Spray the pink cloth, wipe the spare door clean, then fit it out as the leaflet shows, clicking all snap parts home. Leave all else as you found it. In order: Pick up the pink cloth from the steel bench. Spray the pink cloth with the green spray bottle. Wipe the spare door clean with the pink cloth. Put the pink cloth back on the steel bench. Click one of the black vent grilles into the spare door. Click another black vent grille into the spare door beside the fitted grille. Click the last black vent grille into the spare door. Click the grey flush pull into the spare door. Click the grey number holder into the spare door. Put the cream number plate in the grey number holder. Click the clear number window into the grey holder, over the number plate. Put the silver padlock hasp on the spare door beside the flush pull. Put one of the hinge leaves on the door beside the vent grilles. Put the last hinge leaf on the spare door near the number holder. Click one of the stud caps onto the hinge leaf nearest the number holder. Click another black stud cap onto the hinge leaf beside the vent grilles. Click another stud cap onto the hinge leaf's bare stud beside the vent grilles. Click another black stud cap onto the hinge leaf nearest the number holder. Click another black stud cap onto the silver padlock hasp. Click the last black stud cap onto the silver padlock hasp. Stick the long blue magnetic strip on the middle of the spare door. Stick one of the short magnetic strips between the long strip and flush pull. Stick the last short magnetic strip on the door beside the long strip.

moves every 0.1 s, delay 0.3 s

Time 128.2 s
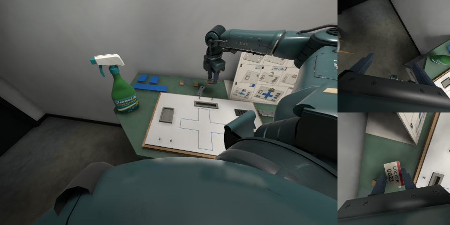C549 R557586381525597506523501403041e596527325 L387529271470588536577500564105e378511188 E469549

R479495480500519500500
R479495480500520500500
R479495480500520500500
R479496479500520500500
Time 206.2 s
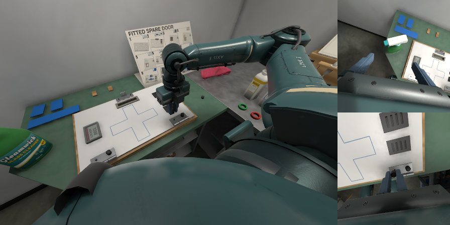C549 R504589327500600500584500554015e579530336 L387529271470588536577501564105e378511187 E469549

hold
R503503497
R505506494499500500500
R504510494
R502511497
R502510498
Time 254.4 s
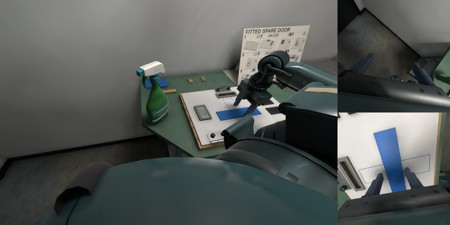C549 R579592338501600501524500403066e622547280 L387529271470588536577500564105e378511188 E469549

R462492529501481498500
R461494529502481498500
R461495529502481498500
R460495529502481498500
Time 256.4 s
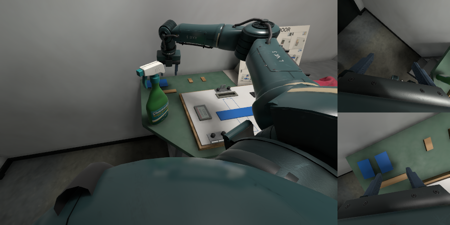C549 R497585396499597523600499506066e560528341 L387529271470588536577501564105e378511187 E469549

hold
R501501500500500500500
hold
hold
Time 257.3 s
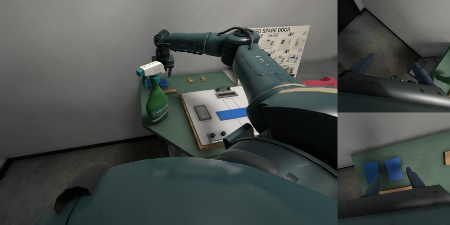C549 R490593402495597525598500520066e553533342 L387529271470588536577500564105e378511187 E469549

R500510500
R500507500
hold
hold
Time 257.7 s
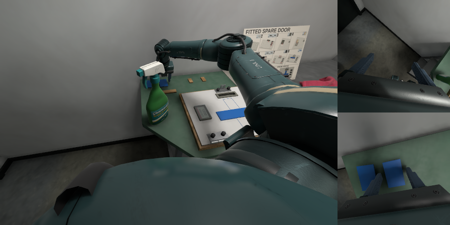C549 R490603403495597525598500520066e550536343 L387529271470588536577500564105e378511187 E469549

R500500500500500500470
hold
hold
hold
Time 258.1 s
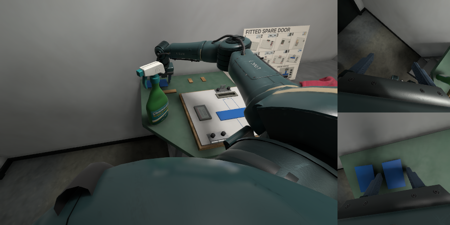C549 R490604403495597525598500520066e550537343 L387530271470588536577500564105e378512187 E469549

hold
hold
hold
hold
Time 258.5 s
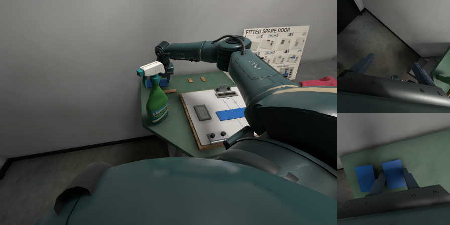C549 R490604403495597525598500520049e550537343 L387530271470588536577500564105e378512187 E469549

R500491500
R502481498
R515473491
R530472483
R541475477
R546481474
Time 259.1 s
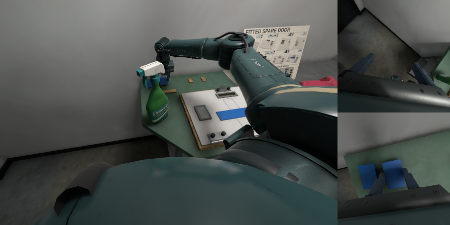C549 R491599402495597525598500520049e551535343 L387530271470588536577500564105e378511187 E469549

R548486473
R547488472
R548489472
R549491472
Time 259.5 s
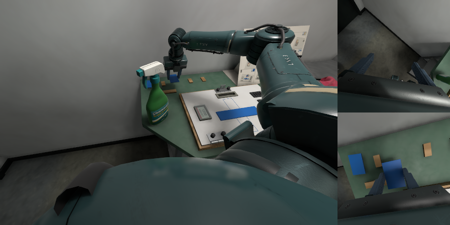C549 R511588391495596526598500520049e577530337 L387530271470588536577500564105e378511187 E469549

R549493472
R548493472
R548494471
R549496472
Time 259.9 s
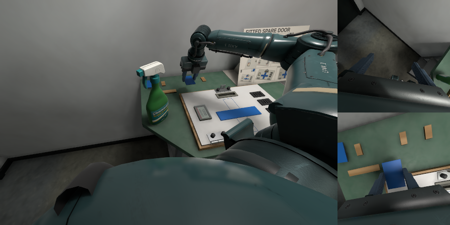C549 R528585381495596526598500520049e592531328 L387530271470588536577500564105e378512187 E469549

R550497472
R549498472e528517452
R548500471499500500500e524520451
R547504472e520521449
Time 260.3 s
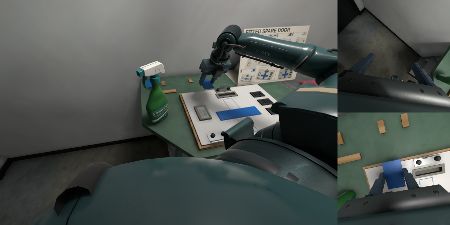C549 R552582368495596526598500520049e613537307 L387530271470588536577500564105e378512187 E469549

R546511474e515518450
R540518477e510514454
R524518485
R508515495
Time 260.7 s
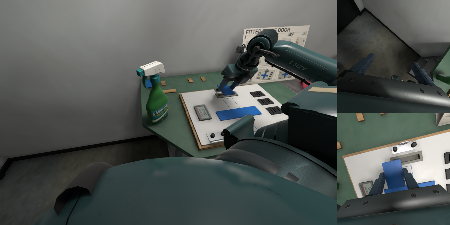C549 R572584357495597526598500520049e621545285 L387529271470588536577500564105e378511187 E469549

R501509500
hold
hold
hold
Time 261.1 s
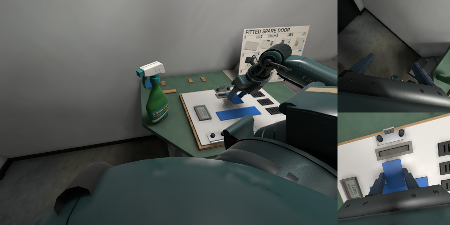C549 R578590353495597525598500520049e623547277 L387530271470588536577500564105e378512187 E469549

hold
R500506500
R500511499
R500514499
R500513500
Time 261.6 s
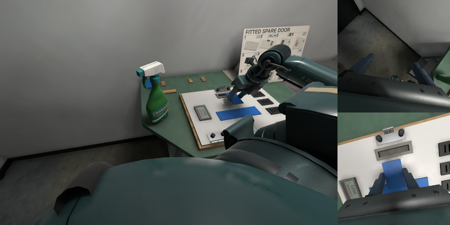C549 R578591353495597525598500520049e623547277 L387530271470588536577500564105e378512187 E469549

R500512500
R500509500e501504497
R500506500
R500503500
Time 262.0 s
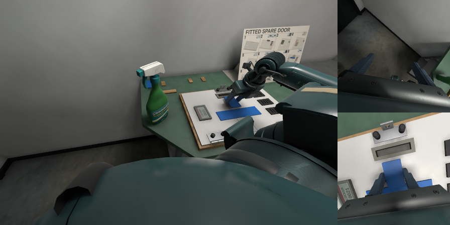C549 R578596353495597525598500520049e623547277 L387530271470588536577500564105e378512187 E469549

hold
R500501500
hold
hold
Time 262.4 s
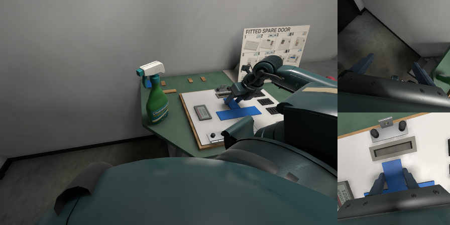C549 R578598353495597525598500520049e623547277 L387529271470588536577500564105e378511187 E469549

hold
hold
R500500500500500500511
hold
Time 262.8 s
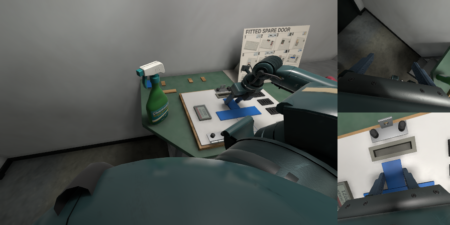C549 R578599353495597525598500520049e623547277 L387529271470588536577500564105e378511187 E469549

hold
hold
R500494500
R500484500
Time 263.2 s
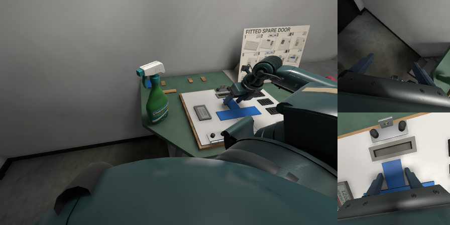C549 R578599353495597525598500520060e623547277 L387529271470588536577500564105e378511187 E469549

R493477507500500500506
R482474520
R471478531500501500500
R465484535
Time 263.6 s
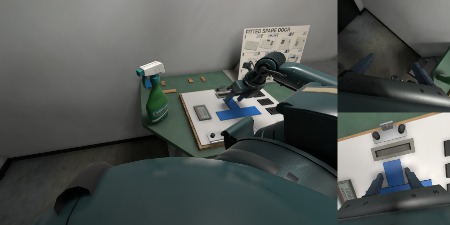C549 R578594353495597525598500520060e623547277 L387529271470588536577500564105e378511187 E469549

R461489534
R459492533501501500500
R458494531
R456494529500501500500
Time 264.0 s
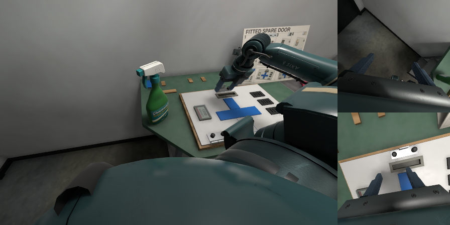C549 R565586366495597525598500519066e619542293 L387529271470588536577501564105e378511187 E469549

R455495527500501500500e468485539
R454496526501501500500e466484536
R454497525501501500500e462484534
R452498523500501500500
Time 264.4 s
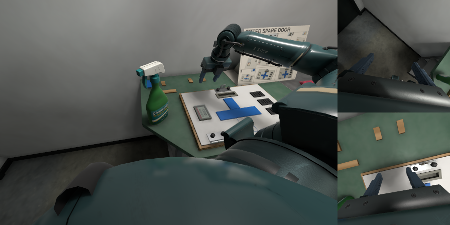C549 R547583378496597525599500517066e608535313 L387529271470588536577501564105e378511187 E469549

R452498521500501500500
R451499519501501501500
R450500517501501501500
R449501515501501500500
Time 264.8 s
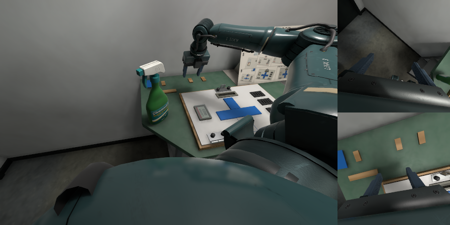C549 R527582388497597525599499516066e591528328 L387529271470588536577501564105e378511187 E469549

R448502513500501500500
R448503511500501500500
R449505509
R449506507501501500500
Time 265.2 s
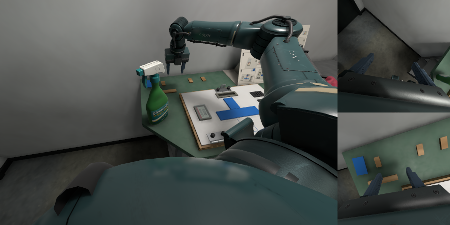C549 R502582396497597525599500514066e566526340 L387529271470588536577501564105e378511187 E469549

R449511504
R452517502501501501500
R465520500
R484517500
